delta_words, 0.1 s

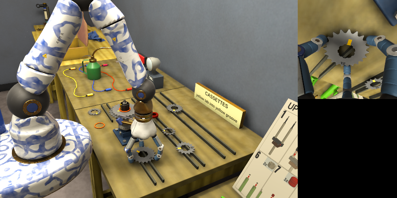R -10 585 697, 0 100 0, 78 0 62, 86, tips 0 -53 146, 43 25 147, -44 25 146. Base. Camera 603, 1 46 89, 100 -2 0

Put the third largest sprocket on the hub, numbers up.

R up 6 close 14t500506500i492496499m507496499 B500500500
